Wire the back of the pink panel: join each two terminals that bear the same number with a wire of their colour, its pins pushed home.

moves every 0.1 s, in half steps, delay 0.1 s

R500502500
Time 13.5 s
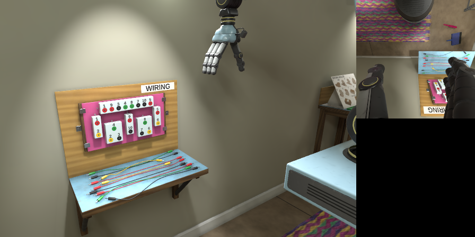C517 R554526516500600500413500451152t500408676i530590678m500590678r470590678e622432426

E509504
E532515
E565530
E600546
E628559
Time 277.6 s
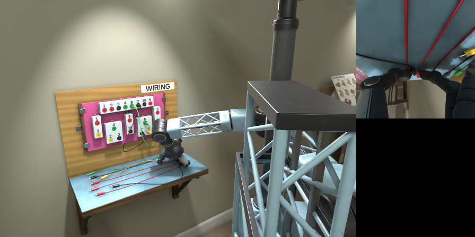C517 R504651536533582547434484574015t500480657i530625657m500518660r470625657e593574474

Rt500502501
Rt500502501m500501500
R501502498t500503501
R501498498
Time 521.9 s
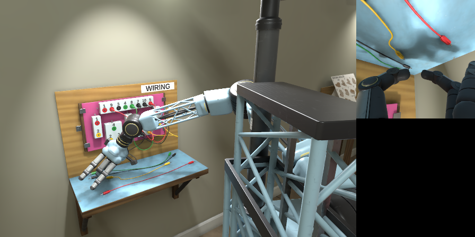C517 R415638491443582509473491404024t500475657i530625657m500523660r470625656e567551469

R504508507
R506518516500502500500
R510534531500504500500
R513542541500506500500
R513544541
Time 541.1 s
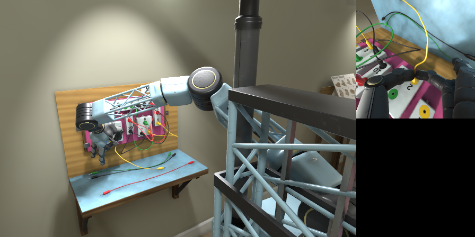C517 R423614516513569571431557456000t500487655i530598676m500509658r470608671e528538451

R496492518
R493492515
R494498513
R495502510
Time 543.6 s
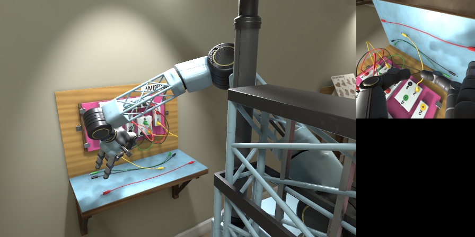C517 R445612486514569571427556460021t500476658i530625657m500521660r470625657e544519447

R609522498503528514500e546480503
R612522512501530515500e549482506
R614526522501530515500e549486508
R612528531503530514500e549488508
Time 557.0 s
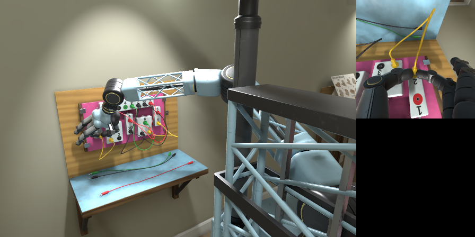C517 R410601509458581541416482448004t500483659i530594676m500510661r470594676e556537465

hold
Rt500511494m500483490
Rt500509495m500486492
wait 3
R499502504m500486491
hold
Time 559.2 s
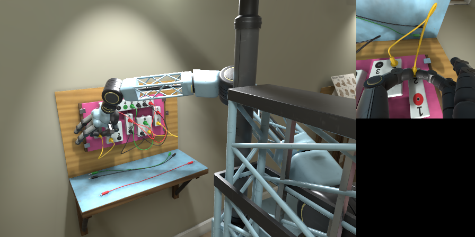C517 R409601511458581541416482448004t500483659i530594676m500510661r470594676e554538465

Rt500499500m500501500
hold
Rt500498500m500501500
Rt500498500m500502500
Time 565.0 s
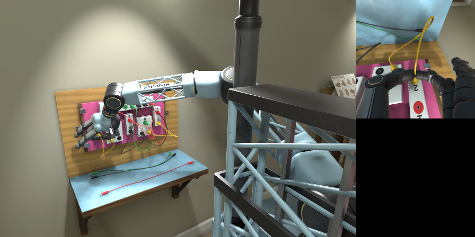C517 R410604508457580541416482448000t500487656i530597676m500509658r470595676e556538465

R508498499t500491502i500521487m500511501r500522487
R518492490t500489503i500518487m500513502r500519487
R531484479t500490502i500512490m500512502r500514489
R543476466t500495500m500505501e525474493
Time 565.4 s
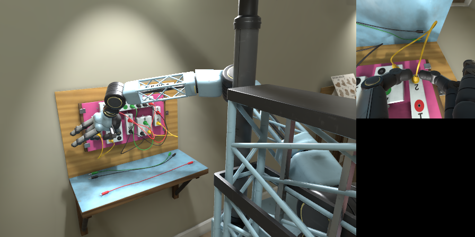C517 R412603507457581541416482448016t500479658i530619662m500519660r470618662e557537465

R553474458t500499499m500501500e535466490
R565480450m500499500e544460487
R573484441e549454483
R575492436499500498500t500500501e548456481
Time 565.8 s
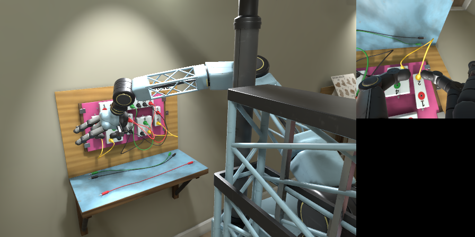C517 R423599497457580541416482448022t500477657i530624657m500522660r470624657e568529463

R574502434e543458479
R570516440501502497500e535464479
R570532452501504497500
R563552469503506497500
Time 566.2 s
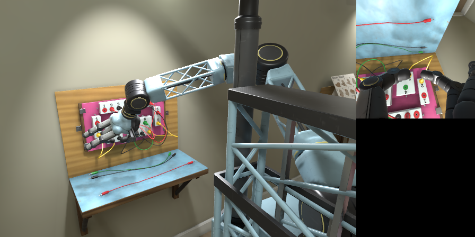C517 R437599484458580543416483449021t500476658i530624657m500521660r470624657e580520459

R557568482506508498500e500490494
R545582497508508497500e485508505
R534590507506506498500e474524516
R519596519503504497500e464540525
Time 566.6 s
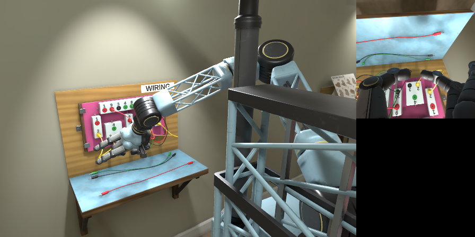C517 R448613482461578548413487452021t500476658i530624657m500521660r470624657e585518458

R504594524e458550532
R492590532500502500500e455558535
R484584539e452562534
R474572547e453562529
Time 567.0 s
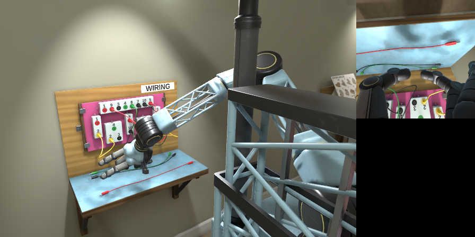C517 R448632487463578550412488454021t500476658i530624657m500521660r470624657e580527464

R467556556e451558523
R460538563e452550519
R457526566e452544515
R455516566e453540510
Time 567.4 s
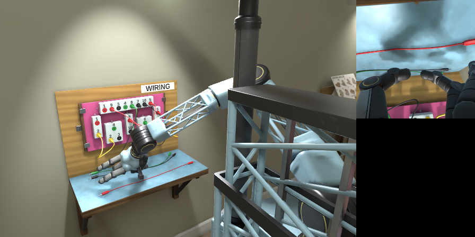C517 R440643499463579550412488454021t500476658i530624657m500521660r470624657e574538469

R460510561e454538508
R466504554e460530506
R474502541e465524504
R482500527
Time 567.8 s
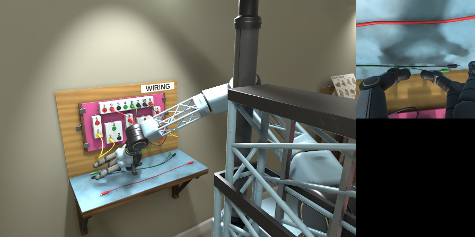C517 R432645511463579550412488454021t500476658i530624657m500521660r470624657e567545472

R489500517
R495500510
hold
hold
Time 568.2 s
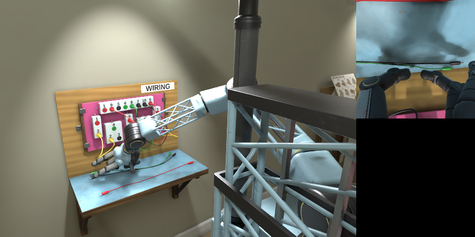C517 R430645514463578550412488454021t500476658i530624657m500521660r470624657e565547472

hold
R494506506
R485512512
R482522515
R485528512
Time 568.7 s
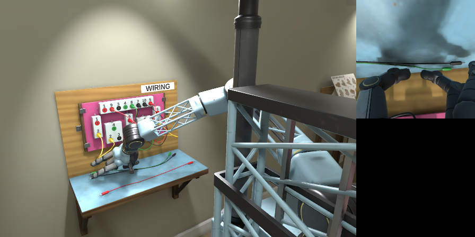C517 R428646515463578550412488454021t500476658i530624657m500521660r470624657e563548472

R495526504
R504520492
R517510477501502502500e500502500
R530506464499504503500
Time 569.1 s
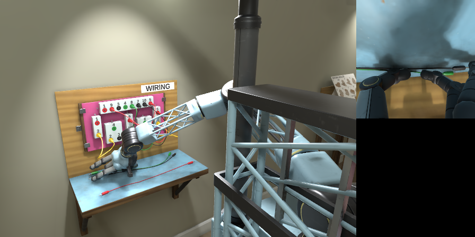C517 R427650515463578550412488454021t500477658i530624657m500521660r470624657e561551473

R537504455497506503500
R542504451498508505500
R544504449498508505500e518484498
R545504448498508505500e516488499
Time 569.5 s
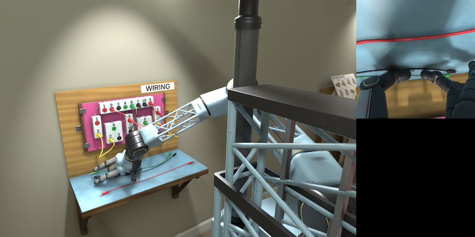C517 R434650507463577551411485457020t500477657i530624657m500521660r470624657e565548472

R545504448495508504500e516488499
R542502449497508503500e511486496
R532492463497506503500
R518482479t500498501
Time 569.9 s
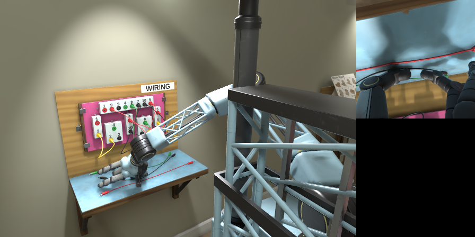C517 R442650497463577552409482462020t500477658i530624657m500521660r470624657e571545472

R506474494498492501500
R495474498499482496500t500499500
R489476500500472494500t500501500
R483482495500464494500t500501500
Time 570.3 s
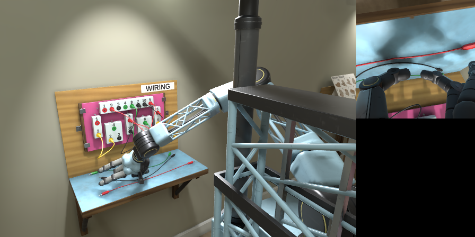C517 R442645495460578548412483456022t500476658i530624657m500521660r470624657e575541471

R486486496500460494500e506498500
R486488496497460492500e505502502
R489488498498466494500e499504503
R492492496499476496500e494504502
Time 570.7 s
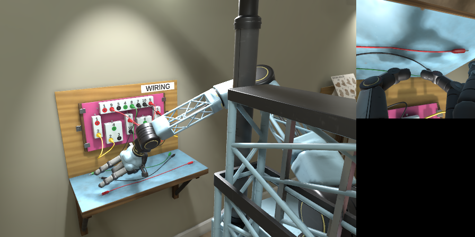C517 R438642494453581536427487433021t500477658i530624657m500521660r470624657e578539470

R497496499499488498500
hold
hold
hold
R494504502500496500500
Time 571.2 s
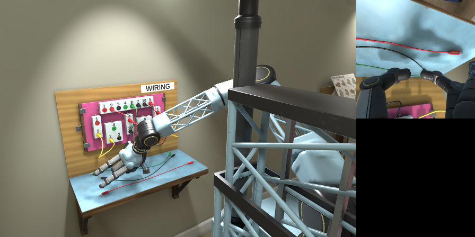C517 R437641493451581532432488428021t500477658i530624657m500521660r470624657e579539471

R487504505502490499500
R473506507502482499500
R462504511501476497500
R450506513501470497500
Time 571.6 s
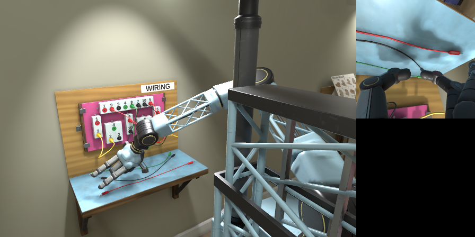C517 R433642494449581528438489422021t500477658i530624657m500521660r470624657e578541472

R444508515501466497500e460564520
R446508517502466499500
R454508514502470499500
R467504509502478499500
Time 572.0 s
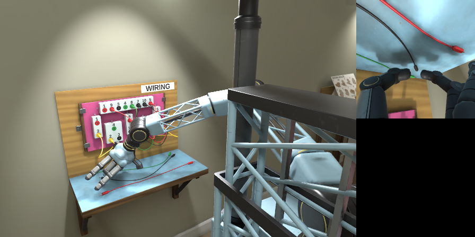C517 R422643497446582517458491410021t500477658i530624657m500521660r470624657e573552475

R479504505500486500500
hold
hold
R503500501
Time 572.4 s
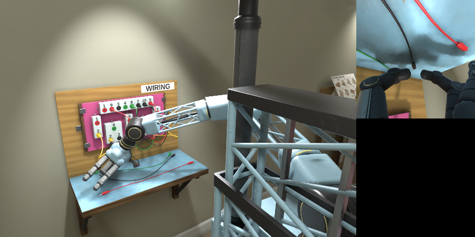C517 R418644498445583512466491406021t500477658i530624657m500521660r470624657e570559477

hold
R501502502
R496504501500504500500
R489508504502506499500
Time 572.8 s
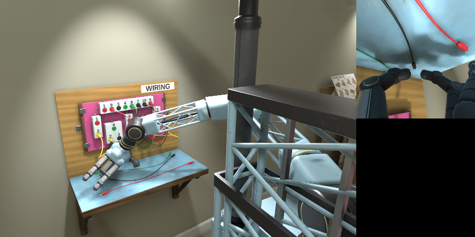C517 R418644498445583512465491407021t500477658i530624657m500521660r470624657e570559477

R480516509502510499500
R474520511500512500500
R476524510500510500500
R486524507501506502500
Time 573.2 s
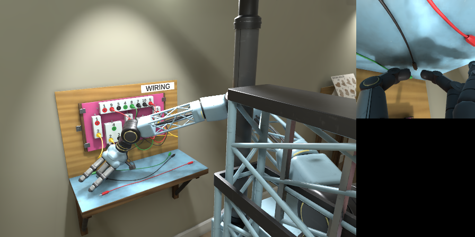C517 R413647500446583516459491409021t500477658i530624657m500521660r470624657e564559476

R495522504501504502500e476514498
R501522502e481518500
R502516499e483514500
R502510499e484506497
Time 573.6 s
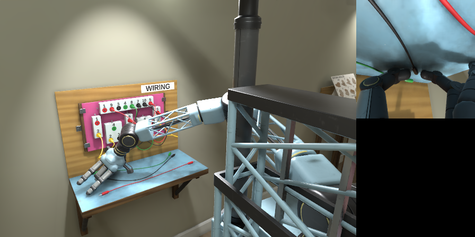C517 R412651501446583518457491410021t500477658i530624657m500521660r470624657e561561476

R502508499e484504497
Re484504497
Rt500499500
hold
Rt500500501m500498500
R504506499t500504501m500495500
Rm500495500
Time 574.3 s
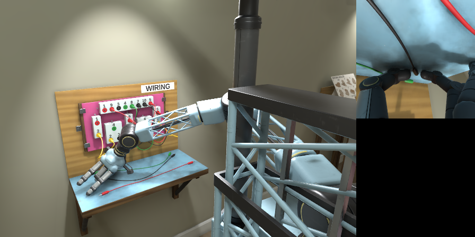C517 R412651501446583518457491410020t500477657i530625656m500521660r470624657e561562476

Rm500495500
Rt500503501m500495500
Rt500503501m500495500
Rt500503500m500495500
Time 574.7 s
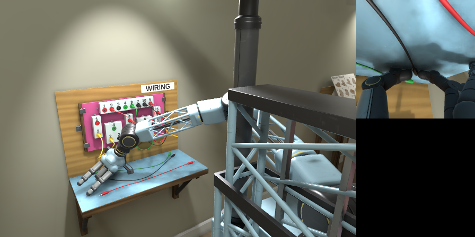C517 R412651501446583518457491410011t500481657i530625656m500515660r470624657e561562476

R502504499t500504500m500495500
R504498499t500501499i500499501m500496498
R506486494t500507496i500497503m500487492r500495504
R512476485t500511492i500494505m500480485r500493506
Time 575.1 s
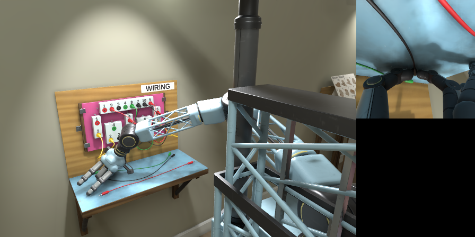C517 R412651500446583518457491410005t500483658i530625657m500512661r470624657e561561476

R524470471t500509494i500492506m500485490r500492506
R536472458t500506496i500492506m500490494r500492506
R543474447i500492506r500492506e522456490
R544480444i500492505r500492505e522460490
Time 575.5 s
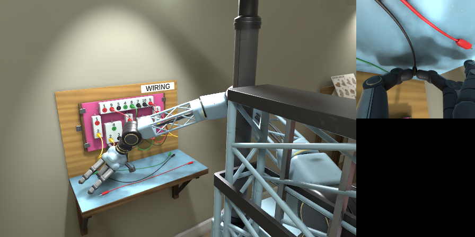C517 R416646495446582518457491410004t500483658i530617663m500511660r470616664e565554475

R537486453t500507495i500492505m500488492r500492505
R525490468t500507496i500492505m500489493r500492505
R514496485i500493504r500492505
Rt500506496i500493504m500490494r500492505
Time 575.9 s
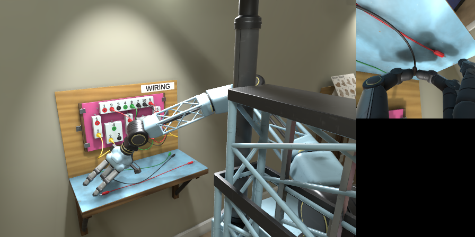C517 R423642486446582518457491410004t500483658i530607669m500511660r470606670e571547473

Ri500493504r500493504
hold
Ri500495503r500498501
Ri500495503r500499500
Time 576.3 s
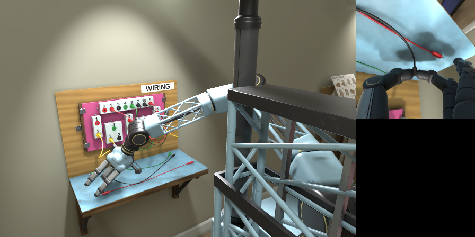C517 R424642485446582518457491410004t500483658i530599674m500511660r470598675e572546473

hold
hold
Rr500498501
hold
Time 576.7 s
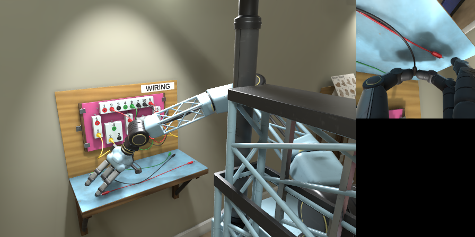C517 R424642485446583518457491410004t500483658i530595676m500511660r470597676e572546473

hold
hold
hold
hold
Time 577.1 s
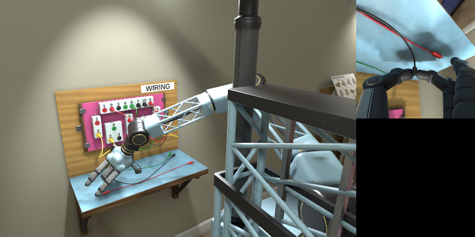C517 R424642485446583518457491410004t500483658i530594677m500511660r470595677e572546473

hold
hold
hold
hold
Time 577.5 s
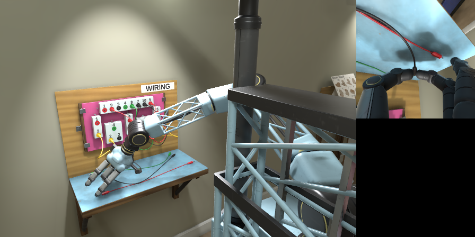C517 R424642485446583518457491410004t500483658i530594677m500511660r470595677e572546473

hold
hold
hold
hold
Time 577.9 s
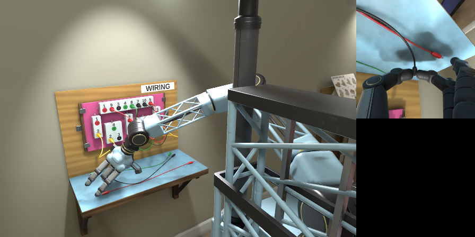C517 R424642485446583518457491410004t500483658i530594677m500511660r470595677e572546473

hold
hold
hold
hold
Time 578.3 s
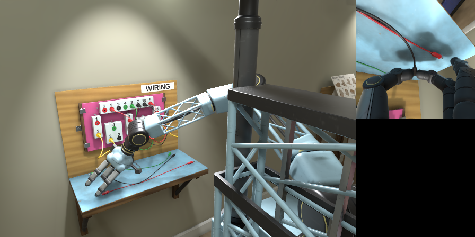C517 R424642485446583518457491410004t500483658i530594677m500511660r470595677e572546473

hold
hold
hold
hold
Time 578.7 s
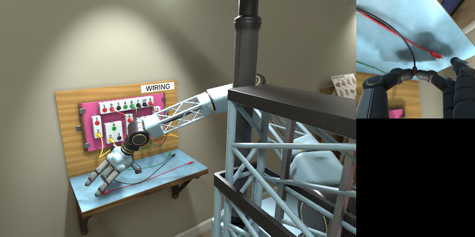C517 R424642485446583518457491410004t500483658i530594677m500511660r470595677e572546473

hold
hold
R503500501
R506500504 B500500502
